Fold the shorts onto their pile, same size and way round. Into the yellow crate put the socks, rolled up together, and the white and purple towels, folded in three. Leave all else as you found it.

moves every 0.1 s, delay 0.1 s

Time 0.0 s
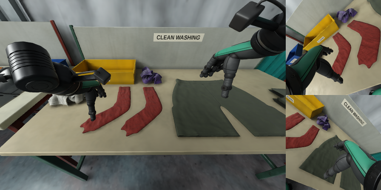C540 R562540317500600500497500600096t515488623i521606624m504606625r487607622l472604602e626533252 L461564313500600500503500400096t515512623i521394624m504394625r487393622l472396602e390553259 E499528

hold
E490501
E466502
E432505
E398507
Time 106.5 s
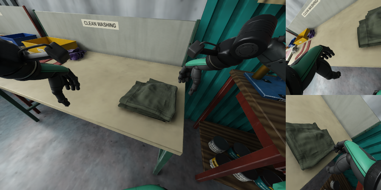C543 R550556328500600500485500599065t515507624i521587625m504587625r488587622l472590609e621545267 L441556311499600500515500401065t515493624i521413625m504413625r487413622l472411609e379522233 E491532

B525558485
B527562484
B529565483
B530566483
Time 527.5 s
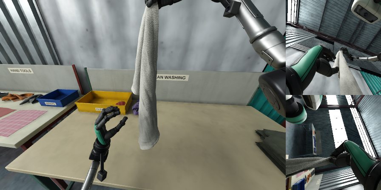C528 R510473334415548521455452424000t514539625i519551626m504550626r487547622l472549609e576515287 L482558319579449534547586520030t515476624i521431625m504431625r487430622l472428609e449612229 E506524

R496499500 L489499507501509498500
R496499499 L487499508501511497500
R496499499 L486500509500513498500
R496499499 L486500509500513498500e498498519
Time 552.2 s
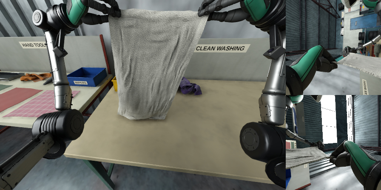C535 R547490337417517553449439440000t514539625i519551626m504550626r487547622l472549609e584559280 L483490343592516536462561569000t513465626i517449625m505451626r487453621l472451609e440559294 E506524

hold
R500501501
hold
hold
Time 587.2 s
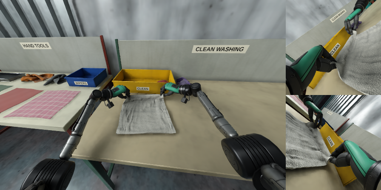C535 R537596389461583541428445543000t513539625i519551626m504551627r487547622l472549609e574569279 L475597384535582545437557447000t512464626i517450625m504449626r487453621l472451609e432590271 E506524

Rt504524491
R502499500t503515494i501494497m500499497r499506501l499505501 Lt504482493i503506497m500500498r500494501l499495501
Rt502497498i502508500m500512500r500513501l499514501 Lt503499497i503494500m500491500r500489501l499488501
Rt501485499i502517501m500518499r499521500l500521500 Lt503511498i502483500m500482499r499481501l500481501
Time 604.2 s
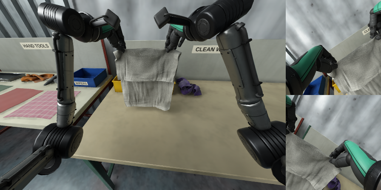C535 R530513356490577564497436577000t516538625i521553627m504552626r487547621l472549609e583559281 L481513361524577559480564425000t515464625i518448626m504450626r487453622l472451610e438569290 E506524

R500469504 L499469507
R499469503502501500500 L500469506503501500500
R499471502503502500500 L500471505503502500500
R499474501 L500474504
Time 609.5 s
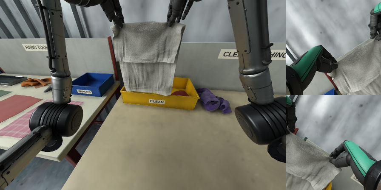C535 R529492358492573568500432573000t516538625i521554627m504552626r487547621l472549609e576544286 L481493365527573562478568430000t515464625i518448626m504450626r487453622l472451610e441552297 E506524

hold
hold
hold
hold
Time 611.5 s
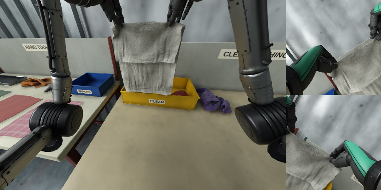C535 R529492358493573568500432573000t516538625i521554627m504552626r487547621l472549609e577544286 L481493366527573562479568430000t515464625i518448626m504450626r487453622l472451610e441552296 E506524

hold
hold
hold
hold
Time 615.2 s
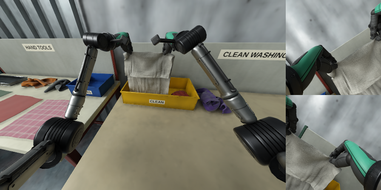C535 R533524385492572569501431572000t516538625i521554627m504552626r487547621l472549609e580558282 L485524393530572563477570432000t515464625i518448626m504450626r487453622l472451610e439565292 E506524

R503514519503499500500 L503514519503501499500
R502515518503498500500 L503515518503501499500
R503516516503499500500 L503515516503501499500
R503516515503499500500 L503516516503501499500
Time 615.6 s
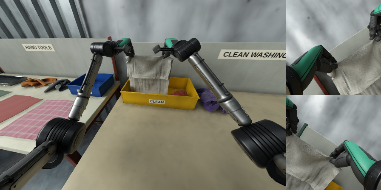C535 R534530393491569572499428569000t516538625i521554627m504552626r487547621l472549609e579560282 L486531401532569565476572435000t515464625i518448626m504450626r487453622l472451610e441566292 E506524

R502517515503499500500 L503516515503501499500
R502518515503499500500 L502517515503500499500e498499501
R502518515503500500500 L502518515503500499500e494498501
R502517514503500500500 L501518515503500499500e496497501
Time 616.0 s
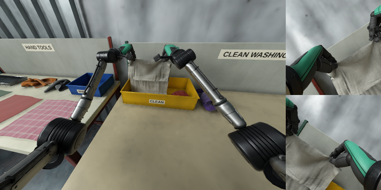C535 R535537399490566574498425566000t516538625i521554627m504552626r487547621l472549609e578562281 L487538408533566567476575438000t515464625i518448626m504450626r487453622l472451610e441566292 E506524

R502518514503500500500 L502518514502501499500e501498501
R503518513503499500500 L503518513502501499500
R503519514 L503518514502501499500
R502518514502500501500 L503518514502500499500
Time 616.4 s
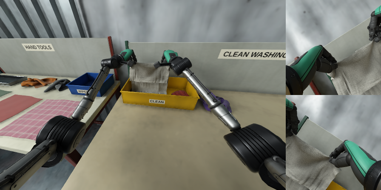C535 R536545405490563577498423564000t516538625i521554627m504552626r487547621l472549609e576564281 L488545413535564569477577441000t515464625i518448626m504450626r487453622l472451610e441565292 E506524

R502519514503500501500 L503519514502500499500
R502520513503500500500 L503520513502500499500
R502519512 L502519513502500499500
R502520510502501500500 L502520511502500499500
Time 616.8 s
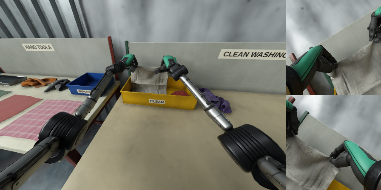C535 R537553411489561578498421561000t516538625i521554627m504552626r487547621l472549609e572565281 L489553419536561570478579443000t515464625i518448626m504450626r487453622l472451610e443562293 E506524

R502521508 L501521508
R501522506501500500500 L500521506501499500500
R501519504 L500520504
R500518502 L501519503501500500500
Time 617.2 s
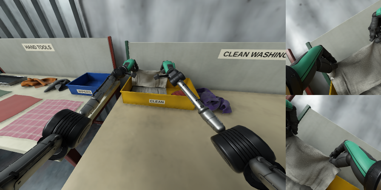C535 R537561414489560579498420560000t516538625i521554627m504552626r487547621l472549609e567566282 L489562423536560572478580444000t515464625i518448626m504450626r487453622l472451610e446560294 E506524

R500514501 L500514502
R500511500 L500510501
R500505500 L500505500
hold
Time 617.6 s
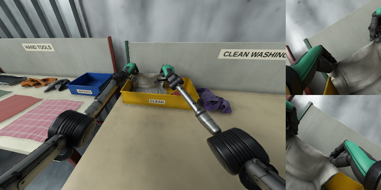C535 R537567415489560579498420560000t516538625i521554627m504552626r487547621l472549609e564568281 L489568423536560572478580444000t515464625i518448626m504450626r487453622l472451610e450561294 E506524

hold
hold
hold
hold
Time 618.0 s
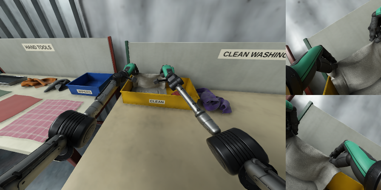C535 R537567415489560579498420560000t516538625i521554627m504552626r487547621l472549609e564568281 L489568423536560572478580444000t515464625i518448626m504450626r487453622l472451610e450561294 E506524

hold
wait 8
R500499497499500500500 L499499497498500501500
R500499494497500500500 L499500494496500501500
R499500491494500500500e518498499 L499501490495500502500
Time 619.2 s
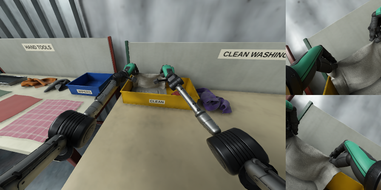C535 R537567415489560579498420560000t516538625i521554627m504552626r487547621l472549609e565568281 L489568423536560571478580444000t515464625i518448626m504450626r487453622l472451610e449561294 E506524

R498501488492500500500e520496499 L500503486493500503500e476504497
R498503486490499500500e519497498 L500505485491500504500e479505496
R497505485489499500500e516497498 L499505485490500504500e486506496
R498507485488499500500e514497499 L498507485489499504500
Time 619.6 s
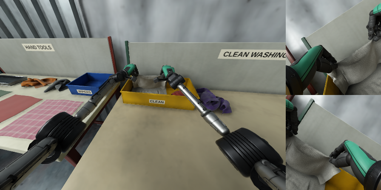C535 R537568410489568573498427568000t516538625i521554627m504552626r487547621l472549609e572568280 L489569418533568566475573437000t515464625i518448626m504450626r487453622l472451610e441563293 E506524

R498507486488499501500 L497506486490499505500
R498508487489499501500 L497508487490499505500
R497509487489499501500 L498509488490499505500
R499510488489499501500 L499510488490499505500
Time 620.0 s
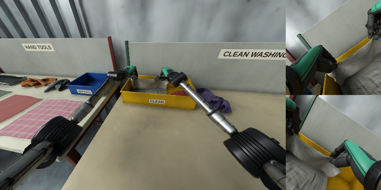C535 R536572404488579561498439579000t516538625i521553626m504551625r487547621l472549609e576567280 L488573412527579555471562427000t515464625i518449626m504450626r487453622l472451610e438566291 E506524

R499511489489499501500 L499511488490499505500
R498511489489499500500 L499512488490500505500
R497510489488499500500 L499512489490500506500
R498511489488499501500 L499511489489500506500
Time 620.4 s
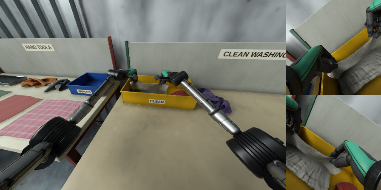C535 R535577399487587548498452587000t516537625i521553626m505551625r487547621l472549609e578566279 L487578407521587544468549418000t515465625i518449626m504450626r487453622l472451610e436566291 E506524

R498512490488499501500 L499510490489499505500
R499512490489500501500 L499511490490500505500
R498511490489500501500 L499511490490500505500
R499512491488499501500 L499513491490500506500
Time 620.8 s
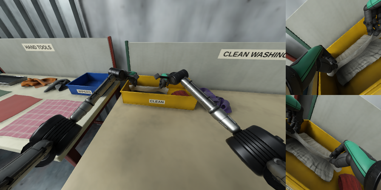C535 R534582394485593533497466594000t516537625i521553626m505551625r487547621l472549609e577565280 L486583402514594531466534412000t515465625i518449626m504450626r487453622l472451610e437564292 E506524

R499513493488499500500 L500513492490499506500
R499514494488500500500 L500514493489500505500
R499515494489500500500 L500514494489500505500
R499513495490500500500 L499514496490500505500
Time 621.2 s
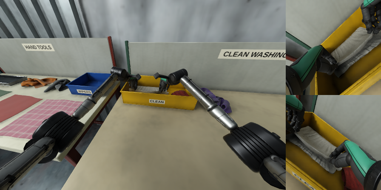C535 R534588390484597517497482598000t516537625i521553626m505551625r487547621l472549609e575563282 L486589399507598516464518408000t515465625i518449626m504451626r487453622l472451610e440562293 E506524

R500512496491500500500 L500512496492500504500
R499510497492500500500 L500510497494500503500
R500508497494500500500 L500507497495500502500
hold
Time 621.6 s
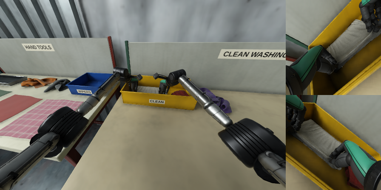C535 R534593388484599504497496600000t516537625i521552626m505551625r487547621l472549609e571561283 L486594396502600504464505407000t515465625i518449625m504451626r487453622l472451610e444559295 E506524

L500501499
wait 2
L500499500
Rt501519493i499489496m500498499r500503501l499502500 Lt502480492i502511495m500504497r500497500l499497500
Rt500506497i500503500m499507500r499511501l499509501 Lt501493496i503498499m500493499r500492500l498490501
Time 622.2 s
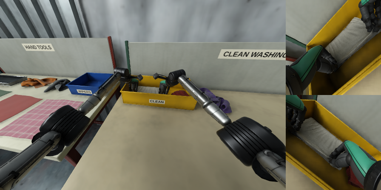C535 R534594388484599501497498600000t516537625i521552626m505551625r487547621l472549609e570560284 L486595396501600502464502407000t515465625i518450625m504451626r487453622l472451610e445558295 E506524

Rt499493499i500512500m499515500r499516501l499516501 Lt500506498i502487500m500490498r499483500l499483501
Rt499490499i500515499m500516500r500516500l500517500 Lt499509500i501484500m501484501r500481501l501483500
Rt500487500i500515498r501510499l501511499 Lt499512501i500484500m501486501r501488500
Rt500493500i500508499m500504500r501506499l501506499 Lt500506501i500493500m500492501r501494500l501495499
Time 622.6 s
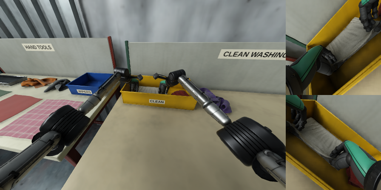C535 R534594388484599501497498600014t515533624i521560626m504563625r487562622l471564610e570560284 L486595396501600502464502407014t515468624i521439625m504441625r487438622l471435610e445558295 E506524

Rt500498500i500502500 Lt500502500i500499500
hold
R500500499
L500500499
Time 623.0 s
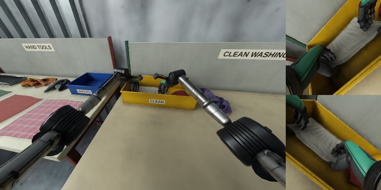C535 R534594388484599501497498600027t515526624i521568625m504567625r488568621l472569609e570560284 L486595396501600502464502407027t515474624i521432626m504433626r488432622l472431609e445558295 E506524

R500500499
R499500499 L499500499
L499500499
hold
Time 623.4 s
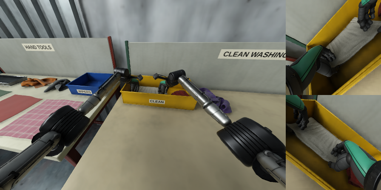C535 R533595387484599501497498600027t515526624i521567625m504567625r488568621l472570609e571560283 L486595396501600502464502407027t515474624i521433626m504433626r488432622l472430609e445558295 E506524

R500498499 L500499499
R500496499 L500497499
R500493500 L500493499
R500489500 L500489500
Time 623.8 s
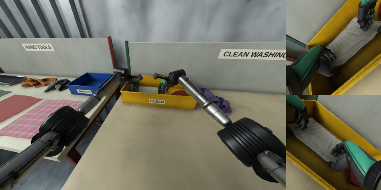C535 R533594387484599501497498600027t515526624i521567625m504567625r488568621l472570609e571560283 L486595396501600502464502407027t515474624i521433626m504433626r488432622l472430609e445558295 E506524

R500485500 L500485500
R500482499 L500482500
R500478499 L500478499
R500475500 L500475499
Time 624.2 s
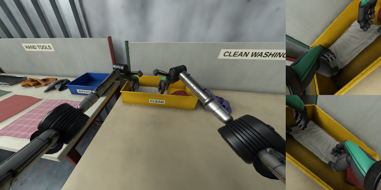C535 R533588387484599501497498600026t515526624i521567625m504567625r488568621l472570609e571558284 L486589396501600502464502407027t515474624i521433626m504433626r488432622l472430609e445556296 E506524

R500472500 L500471500
R500470499 L500469500
R500468499 L500468499
R500468500e500481504 L500469499
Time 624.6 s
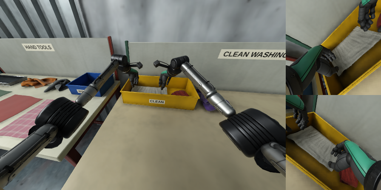C535 R534576387484599502497498600026t515526624i521567625m504567625r488568621l472570609e571554285 L486577396501600502464502407027t515474624i521433626m504433626r488432622l472430609e445551297 E506524

R500469497502500500500 L499470497501500499500
R500471493504500499500 L498471493503500497500
R499475489505500499500 L497474489504500496500
R498478487505500499500 L497477487504500496500
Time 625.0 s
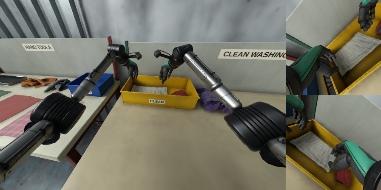C535 R533564386485599505497494600026t515526624i521567625m504567625r488568621l472570609e572549286 L485565394504600505464506407027t515474624i521433626m504433626r488432622l472430609e444547298 E506524

R497483487504500499500 L497483487503500496500e482507496
R498488489504500498500 L498489488502501497500
R499494492 L498494492501501498500
hold
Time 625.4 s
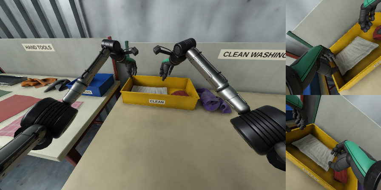C535 R533558381487598512497488599026t515526624i521567625m504567625r488568621l472570609e577551285 L485559389508599509464512407027t515474624i521433626m504433626r488432622l472430609e437551296 E506524

hold
hold
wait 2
B500499500
B499494500
